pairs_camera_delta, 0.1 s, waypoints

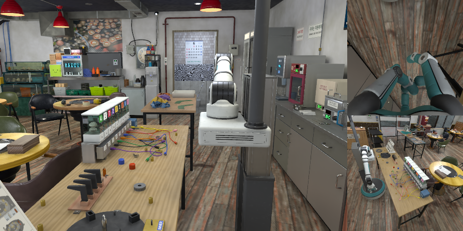R 342 139 1925, 0 98 21, -26 -20 95, 39, tips 0 28 100, 19 -6 146, 16 22 108, -16 22 109, -19 -6 146. Base. Camera 1418, -1 -98 -21

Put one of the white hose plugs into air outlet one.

position x=+0 y=+19 z=+4 grip=-1 thumb thumb_x=+0 thumb_y=+0 thumb_z=+0 index index_x=+0 index_y=+0 index_z=+0 middle middle_x=+0 middle_y=+0 middle_z=+0 ring ring_x=+0 ring_y=+0 ring_z=+0 little little_x=+0 little_y=+0 little_z=+0 | base forward=+0 left=+0 turn_left=+0.0
